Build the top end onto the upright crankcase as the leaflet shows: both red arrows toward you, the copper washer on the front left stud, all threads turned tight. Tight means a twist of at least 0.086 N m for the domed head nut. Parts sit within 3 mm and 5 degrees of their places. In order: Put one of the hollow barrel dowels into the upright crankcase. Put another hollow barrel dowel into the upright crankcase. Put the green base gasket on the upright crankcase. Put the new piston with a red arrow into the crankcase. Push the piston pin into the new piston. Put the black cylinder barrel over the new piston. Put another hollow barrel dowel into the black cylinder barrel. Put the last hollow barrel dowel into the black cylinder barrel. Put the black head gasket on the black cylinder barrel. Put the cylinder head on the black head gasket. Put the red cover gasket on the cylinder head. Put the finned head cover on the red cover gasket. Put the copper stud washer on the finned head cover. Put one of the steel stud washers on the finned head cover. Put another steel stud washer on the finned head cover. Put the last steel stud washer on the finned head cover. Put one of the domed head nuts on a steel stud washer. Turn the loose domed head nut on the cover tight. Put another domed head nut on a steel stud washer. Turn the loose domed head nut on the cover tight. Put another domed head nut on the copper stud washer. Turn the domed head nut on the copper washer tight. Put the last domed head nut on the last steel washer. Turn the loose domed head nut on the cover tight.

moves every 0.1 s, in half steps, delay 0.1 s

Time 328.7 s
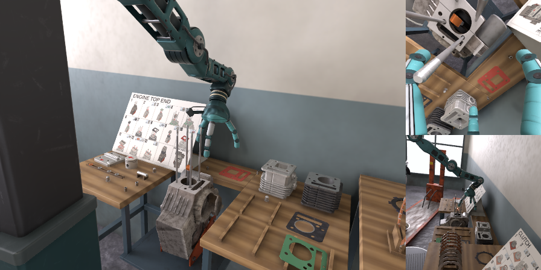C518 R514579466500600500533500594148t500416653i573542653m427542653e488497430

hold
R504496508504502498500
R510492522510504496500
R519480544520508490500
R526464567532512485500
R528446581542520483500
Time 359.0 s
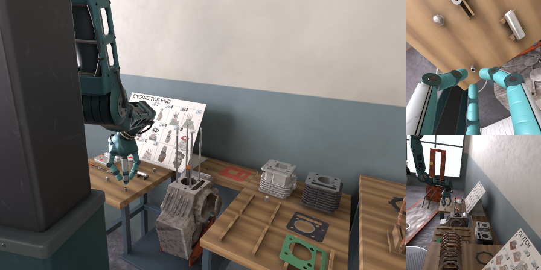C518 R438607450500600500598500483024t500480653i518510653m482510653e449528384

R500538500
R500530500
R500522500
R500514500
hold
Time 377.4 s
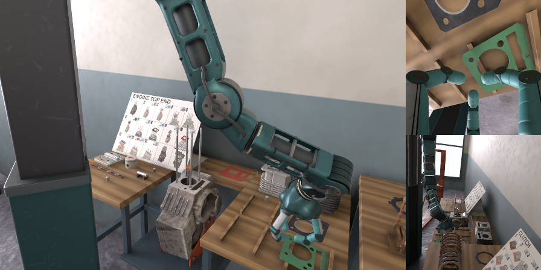C518 R559612387487599507503508400029t500477637i520512636m481511636e511523376

R496522502
R498514502500500500500
R500506500
Ri500500501
hold
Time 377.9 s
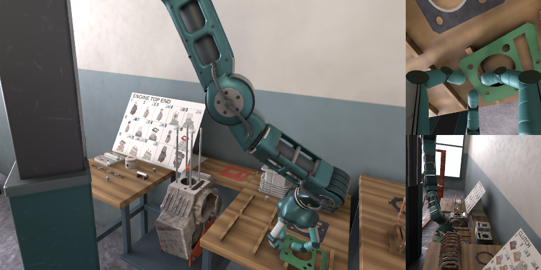C518 R559617387487599507503508400029t500477637i520511635m481511636e515521375

hold
Rt500503500i498499501m503498500
Rt500505500i496498501m504498500
Rt500505500m504497500
Rt500504500i496498501m504497500
Rt500504500i496498501m504497500
Rt500504500i496498501m504497500
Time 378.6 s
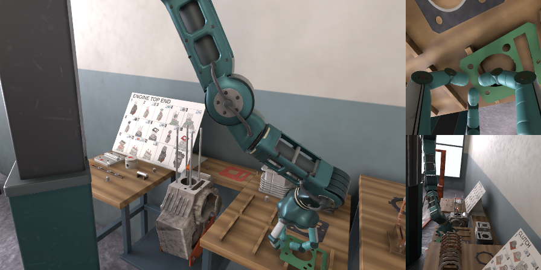C518 R559617387487599507503508400018t500483637i515509636m485509637e515521375

Rt500504500i501500500m505497500
Rt500506499m506497499
Rt500506498m506496498
Rt500506499m506496498
Rt500506498m506496498
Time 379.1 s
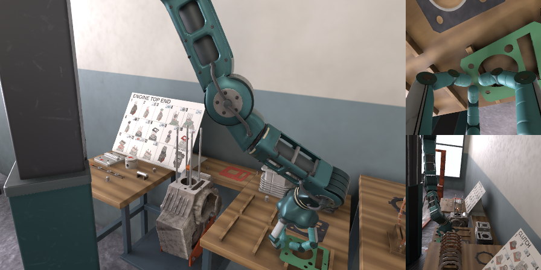C518 R558617387487599507503508400013t500487638i516509636m489506638e515521375

Rt500506498m506496498
Rt500505498m504498498
Rt500504497i497498499m505497496
Rt500504495i495497497m506496494
hold
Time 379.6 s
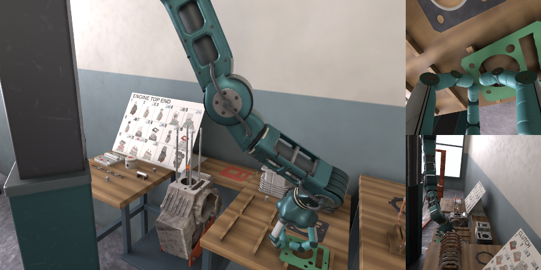C518 R558617387487599507504508400010t500490638i517510636m491505639e515521375

hold
R502496500t500503498
R502490500
R502480500
R502474500
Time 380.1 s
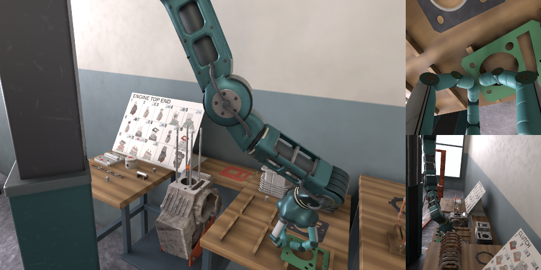C518 R558616387487599507503508400008t500492636i517510636m493504636e514522376

R500474500
R500478500
R498488500
hold
hold
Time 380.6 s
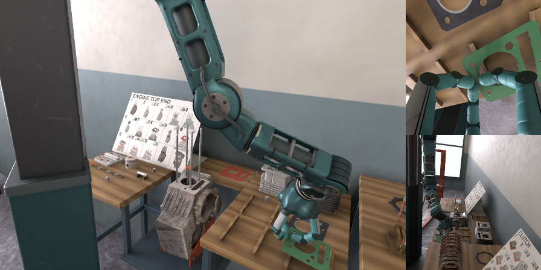C518 R558610387487599507503508400008t500492636i517510636m493504636e509524376

R500498510500502500500
R500496520498504498500
R499494532496506494500
R497492542494510492500
R493490548494512492500
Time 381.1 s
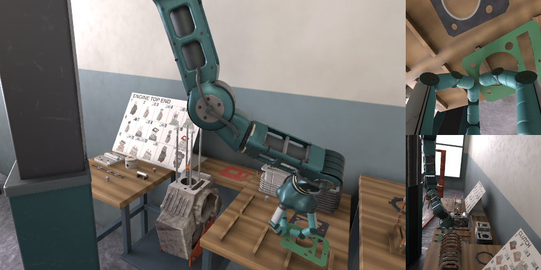C518 R558610392490599506500506400008t500492636i517510636m493504636e506525378

R491488548496510492500
R493488538498508494500
R495490528500506494500
R496496514500504496500
hold
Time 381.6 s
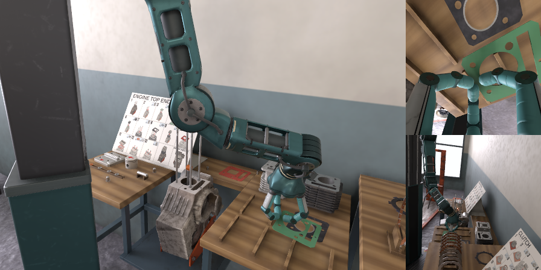C518 R557607402496600503493503400008t500492636i517510636m493504636e496527382

R500500500
hold
B499500501
B491500506
B476500516
B459499528
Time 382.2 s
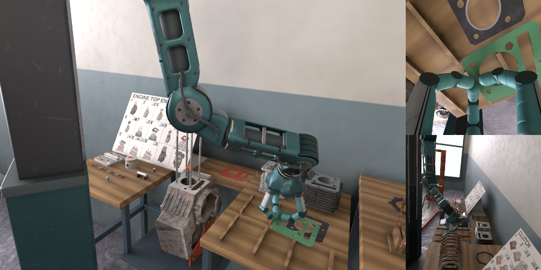C518 R555607402496600503493503400008t500492636i517510636m493504636e494528382

B449498535
B446498537
B452499531
B464499523
B482500513
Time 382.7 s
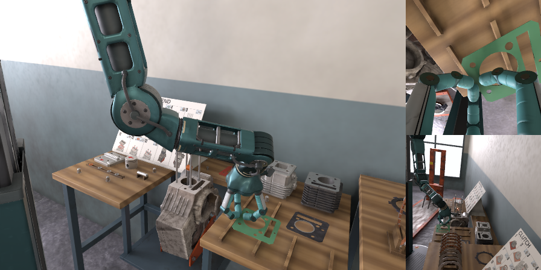C518 R527606400496600503505503400008t500492636i517510636m493504636e472528374

hold
hold
hold
hold
R494496496500500500500
